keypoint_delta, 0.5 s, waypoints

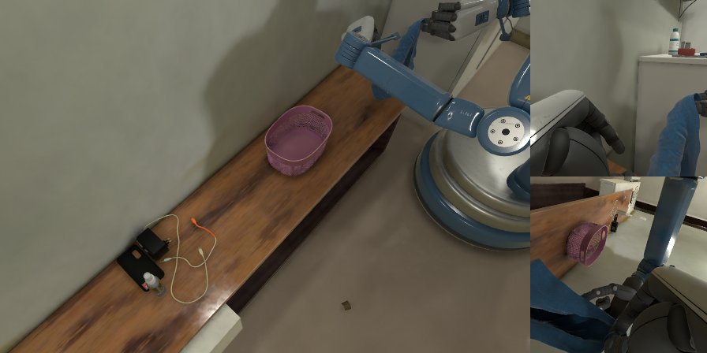R 505 703 1047, -70 36 62, -66 1 -75, 0, tips 22 55 178, 23 75 179, 9 64 89, -15 61 80, -31 59 72. L 384 790 1043, 59 75 30, 15 27 -95, 15, tips 21 -41 176, 23 -92 178, 8 -62 105, -14 -57 93, -30 -55 85. Camera 1038, 0 84 55, 100 1 0

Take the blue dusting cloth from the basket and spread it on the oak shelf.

R523462479510529493510530493t502527490i505473489m500499501r500501500l501499500 L492588461548441520542445510t500500500i500499500m501500500r500500500l500500500
